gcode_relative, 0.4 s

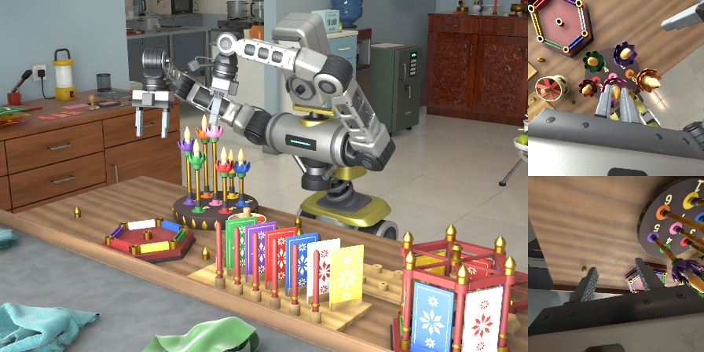R 441 -278 221, 19 10 -98, -47 88 0, 66. L 381 -82 281, 16 -18 -97, -73 -68 0, 15. Base. Camera 1665 1308 680, -70 -66 -29, -68 73 -1

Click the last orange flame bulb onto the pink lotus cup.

T2 G91 G1 X0.2 Y-0.1 Z16.7 A0.0 B0.0 C0.0 S0.0
